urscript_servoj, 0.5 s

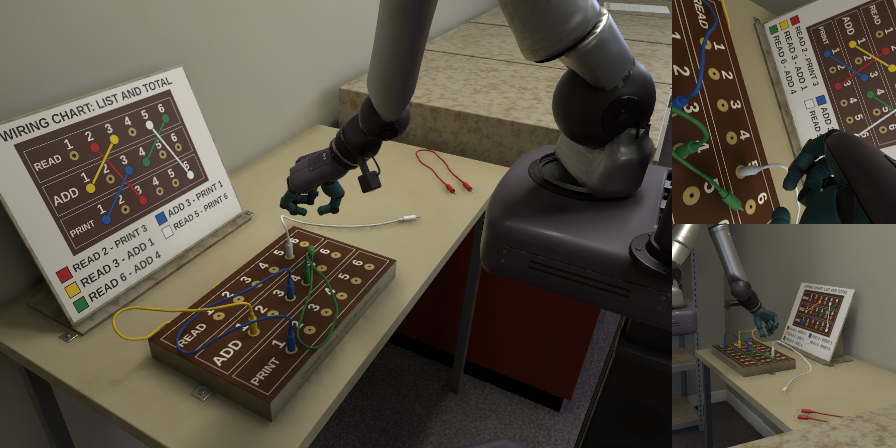R joints -33 41 -28 131 -24 -32 3, 466 52 127, 17 -28 -94, 84 55 -1, 7, tips 17 31 106, 18 63 108, 6 43 74, -10 40 66, -21 40 59. Torso joints 794. Base. Camera 4 734 612, 44 -73 -52, -85 -52 0
servoj([-0.5758, 0.7079, -0.4884, 2.2861, -0.4158, -0.5609, 0.0524])
rq_move(235)
set_thumb([0.017, 0.031, 0.106])
set_index([0.018, 0.063, 0.108])
set_middle([0.006, 0.043, 0.074])
set_ring([-0.010, 0.040, 0.066])
set_little([-0.021, 0.040, 0.059])
set_torso([0.794])
set_base([0.000, 0.000, 0.0000])

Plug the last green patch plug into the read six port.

servoj([-1.0112, 1.0787, -0.6422, 2.2947, 0.2213, -0.7501, -0.2092])
set_thumb([0.017, 0.030, 0.106])
set_middle([0.006, 0.044, 0.074])
set_little([-0.021, 0.040, 0.058])
